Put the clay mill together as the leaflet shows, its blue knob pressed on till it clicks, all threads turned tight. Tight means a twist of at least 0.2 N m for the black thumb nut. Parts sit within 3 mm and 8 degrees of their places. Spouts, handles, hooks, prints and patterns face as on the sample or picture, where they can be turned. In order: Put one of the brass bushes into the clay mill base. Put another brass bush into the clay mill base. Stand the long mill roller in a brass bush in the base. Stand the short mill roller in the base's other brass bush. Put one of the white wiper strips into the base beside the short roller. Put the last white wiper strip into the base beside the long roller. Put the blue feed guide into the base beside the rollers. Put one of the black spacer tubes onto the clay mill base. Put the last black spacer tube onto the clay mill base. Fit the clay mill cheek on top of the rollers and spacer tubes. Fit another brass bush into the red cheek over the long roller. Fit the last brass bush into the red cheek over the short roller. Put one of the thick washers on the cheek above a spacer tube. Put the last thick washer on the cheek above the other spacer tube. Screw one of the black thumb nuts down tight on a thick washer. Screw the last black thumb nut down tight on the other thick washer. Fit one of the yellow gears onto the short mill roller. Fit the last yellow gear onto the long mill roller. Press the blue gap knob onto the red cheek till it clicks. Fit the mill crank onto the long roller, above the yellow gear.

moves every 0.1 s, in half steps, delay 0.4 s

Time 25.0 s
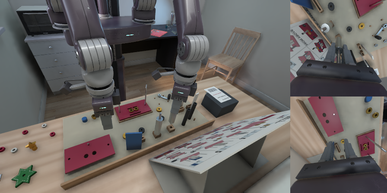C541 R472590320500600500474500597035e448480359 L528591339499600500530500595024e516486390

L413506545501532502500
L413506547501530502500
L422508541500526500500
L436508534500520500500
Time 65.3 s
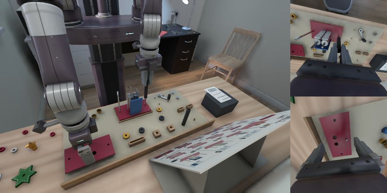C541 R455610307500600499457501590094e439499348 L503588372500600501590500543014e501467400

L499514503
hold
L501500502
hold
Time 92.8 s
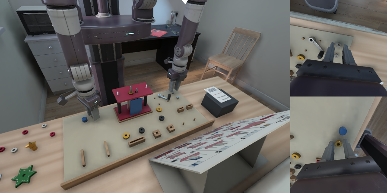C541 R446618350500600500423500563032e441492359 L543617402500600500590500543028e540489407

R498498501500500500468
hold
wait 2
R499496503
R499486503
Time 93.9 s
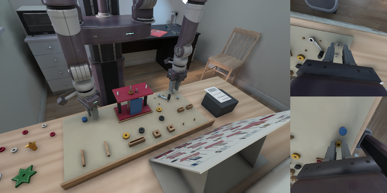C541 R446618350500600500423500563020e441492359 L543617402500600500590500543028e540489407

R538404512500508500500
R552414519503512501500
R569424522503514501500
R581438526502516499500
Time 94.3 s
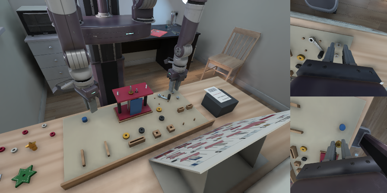C541 R447604350500600499423501563020e440479363 L543617402500600500590500543028e540489407

R591450528502518499500
R594458531502520499500
R594464531502522499500
R594470531501520497500
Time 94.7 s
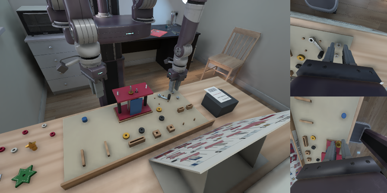C541 R458586353500600499428501569020e442464375 L543616402500600500590500543028e540489407

R586486528501518497500
R569502522499516498500
R543514514
R518520507502504499500
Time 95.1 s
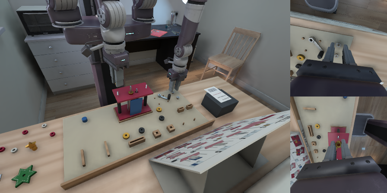C541 R477576359499600499439500579020e450460384 L543617402500600500590500543028e540489407

R504516505
hold
R498498501499500498500
hold
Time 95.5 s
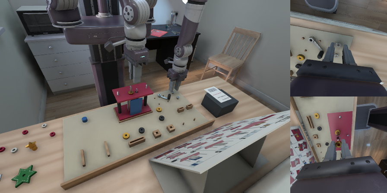C541 R492576363500600499447501585020e458463387 L543617402500600500590500543028e540489407

R498500501
R498506501 L498506501
R497514499 L497514499
R497516499500502500500 L498516501
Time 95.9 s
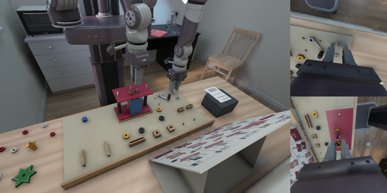C541 R493578364500600500448500585020e459465386 L543617402500600500590500543028e540489407

R499516498e503508497 L498514501e509516490
R498512501 L496508502
R498508501 L498502501
R498504501
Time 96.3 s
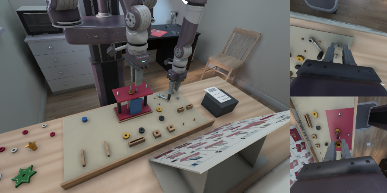C541 R493580364500600500448500585020e460466386 L543618402499600500590500543028e540491407

R496506502
R496514502
R496520502
R496518502
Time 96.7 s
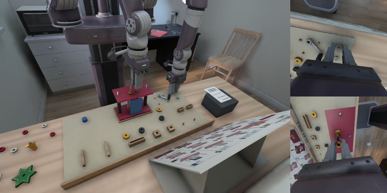C541 R493583363500600500449500586020e461468385 L543621402500600500590500543028e541493406

R498512501
R498510501
R496510502
R496510502
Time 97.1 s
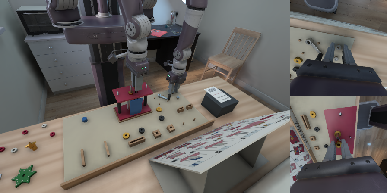C541 R493586363500600500449500586020e462470384 L543620402500600500590500543028e541493406

R498510501
hold
hold
hold
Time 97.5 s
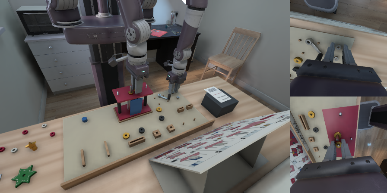C541 R493589363500600500449500586020e463473384 L543620402500600500590500543028e541493406

hold
hold
hold
R498500501500500500517 L498498501500500500472
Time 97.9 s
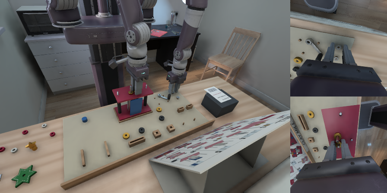C541 R493590363500600500449500586020e463474383 L543620402500600500590500543028e541493406

hold
hold
hold
R496492502 L496492502
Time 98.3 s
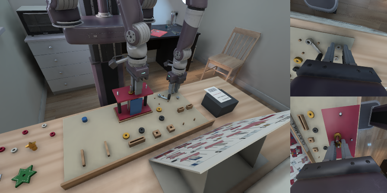C541 R493590363500600500449500586020e463474383 L543620402500600500590500543028e541493406

R496480502 L496480500
R495460498 L492462497
R490438491 L488444492
R478426479 L476428484
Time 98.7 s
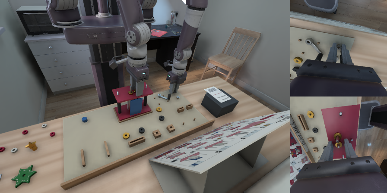C541 R493590363500600500449500586037e464474383 L543620402499600500590500543016e541493406

R465426465500502500500e479474498 L457420473e441430511
R451436447e451462489 L443422460e426434506
R439454435 L433432451
R434474429500502500500 L426442445
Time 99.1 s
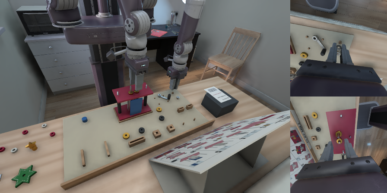C541 R492580362500600500449500586037e460468385 L542611401500600500590500543016e538486407

R431488423 L421448441
R431494423498502501500 L420452441
R432496425498502501500 L420454441
R430496426 L423460444
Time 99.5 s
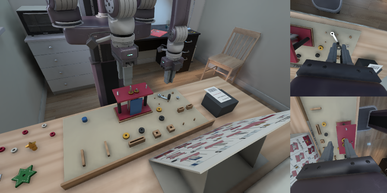C541 R481569350501600500449500586037e450460383 L529596392500600500590500543016e524471408

R429496424499502503500 L431468452
R429496424 L446482461
R432498425498502501500 L465498474
R437500431498504501500 L483506486
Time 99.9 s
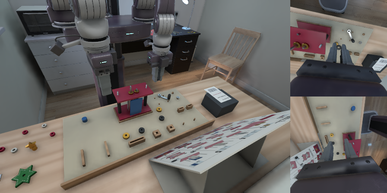C541 R467567333501600500451500587037e442460375 L513586380501600501590499543016e509464406

R446500441
R458502455
R472504471
R485504485
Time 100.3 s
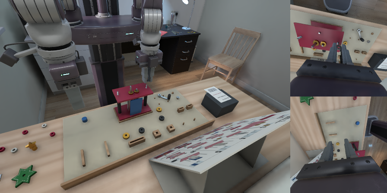C541 R452567317501600500452500588037e434463366 L503583372500600501590500543016e501463405

R494502496
hold
hold
hold
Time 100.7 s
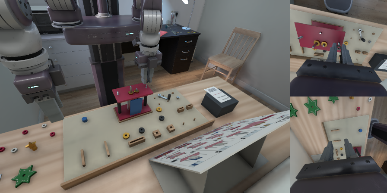C541 R444568308500600500453500588037e429467360 L503584372500600500590500543016e501464404

hold
R502498504
R504498505 L502498504
hold
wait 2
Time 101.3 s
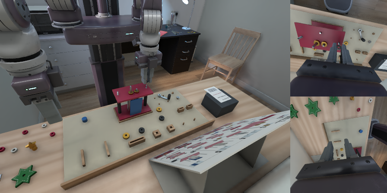C541 R444568308500600499453501588037e429467360 L503584372500600500590500543016e501464404

L501506502
L501514502
L501516502
L502512504
L502510504
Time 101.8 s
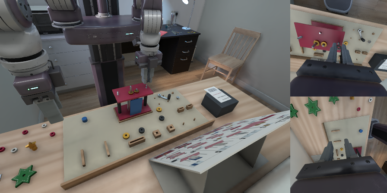C541 R445568308500600499453501588037e429467360 L503584372500600500590500543016e501464404

L499510503
L499512503
L501516502
L501516502
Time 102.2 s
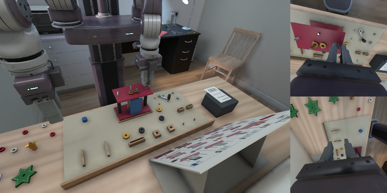C541 R445568308500600499453501588037e429467360 L503587372500600501590500543016e501466402

L501512502
L500506504
hold
hold
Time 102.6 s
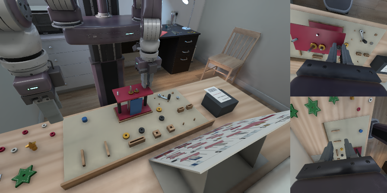C541 R445568308500600499453501588037e429467360 L503590372500600501590500543016e501469401

hold
L501500502500500500512
hold
hold
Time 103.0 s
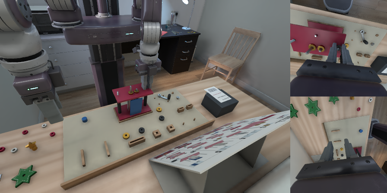C541 R445568308500600499453501588037e429467360 L503592372500600500590500543016e502470400

hold
L499496503
L502484504
L504470505
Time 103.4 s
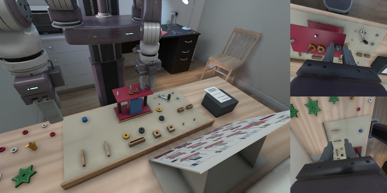C541 R445568308500600499453501588037e429467360 L503592372500600500590500543028e502470400

L516448511
L533436516
L560468528
L582514538
L589548538
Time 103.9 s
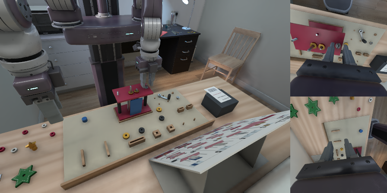C541 R445568308500600500453500588037e429467360 L504588372500600500590500543028e502468402

L586564537
L581568536
L580568537
L580570537
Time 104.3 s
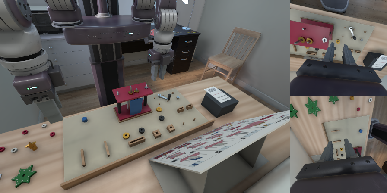C541 R444568308500600499453501588037e429467360 L517584378499600500590501543028e509462407

L577572536
L566570532
L552562525
L533548516
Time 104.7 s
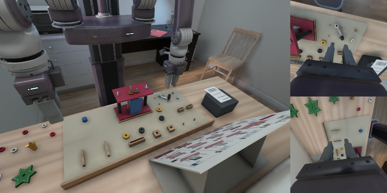C541 R445568308500600499453501588037e429467360 L535599385499600501590501543028e524473405

L517534508
L506518504
hold
hold
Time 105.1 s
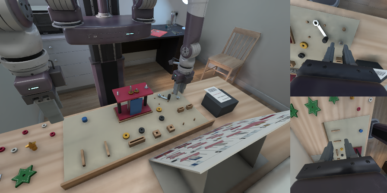C541 R445568308500600499453501588037e429467360 L547613390499600501590501544028e537486405

hold
hold
hold
hold
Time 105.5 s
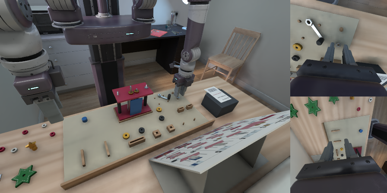C541 R445568308500600499453501588037e429467360 L549617391499600500590500543028e539491405

L498498501
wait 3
L499506503
L499514503
L499518503
L498516501
L498510501
